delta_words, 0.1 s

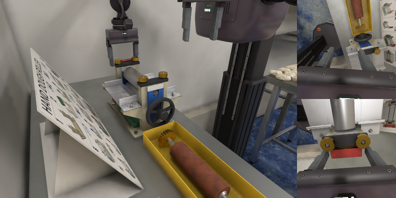R -98 213 722, 0 100 0, -88 0 -47, 89. L 125 79 479, 0 100 0, -99 0 -15, 60. Base. Camera 391, 0 47 88, 100 1 0

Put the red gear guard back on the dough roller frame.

R up 22 tipaway 0 L right 0 B500500500
